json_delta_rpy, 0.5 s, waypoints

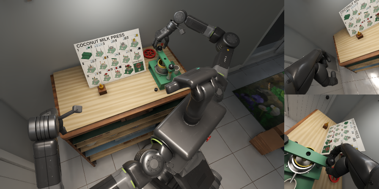R 456 -373 213, 0 -1 -100, 55 83 -1, 35, tips 15 21 124, 24 72 125, 6 72 125, -10 40 65, -22 39 59. L 372 368 321, 0 0 -100, -98 18 1, 21, tips 17 -22 107, 17 -72 108, 6 -43 74, -10 -40 66, -22 -39 60. Base. Camera -56 354 977, 37 -41 -83, -73 -69 1

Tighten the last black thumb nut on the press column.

{"right": {"position": {"x": 2.4, "y": 1.1, "z": 0.6}, "rotation": {"roll": 0.5, "pitch": -0.2, "yaw": 48.0}, "grip": 0.36, "thumb": {"thumb_x": -0.2, "thumb_y": 0.2, "thumb_z": 0.0}, "index": {"index_x": 0.0, "index_y": -0.6, "index_z": -0.1}, "middle": {"middle_x": 0.0, "middle_y": -0.1, "middle_z": 0.0}, "ring": {"ring_x": 0.0, "ring_y": 0.1, "ring_z": 0.1}, "little": {"little_x": 0.2, "little_y": 0.0, "little_z": 0.4}}, "left": {"position": {"x": 1.1, "y": 0.4, "z": -0.3}, "rotation": {"roll": -0.1, "pitch": 0.1, "yaw": 0.0}, "grip": 0.22, "thumb": {"thumb_x": 0.0, "thumb_y": -0.1, "thumb_z": 0.0}, "index": {"index_x": 0.3, "index_y": -0.2, "index_z": 0.1}, "middle": {"middle_x": 0.0, "middle_y": 0.0, "middle_z": 0.1}, "ring": {"ring_x": -0.1, "ring_y": 0.0, "ring_z": -0.1}, "little": {"little_x": 0.3, "little_y": 0.0, "little_z": 0.1}}, "base": {"forward": -0.3, "left": -0.7, "turn_left": 0.0}}
